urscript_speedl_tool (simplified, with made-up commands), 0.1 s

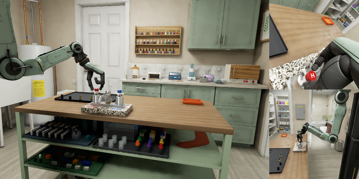R -236 179 1079, 0 100 1, 94 0 34, 17, tips 20 31 149, 21 81 150, 8 53 89, -14 48 80. Base. Camera 1143, 0 17 99, 100 -2 0

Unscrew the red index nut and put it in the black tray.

speedl(in_tool([0.001, -0.004, -0.002, 0.02, -0.01, 1.39]), a=5)
rq_move(218)
set_thumb([0.000, 0.000, 0.000])
set_index([0.000, 0.000, 0.000])
set_middle([0.000, 0.000, 0.000])
set_ring([0.000, 0.000, 0.000])
set_base([0.000, 0.000, 0.00])
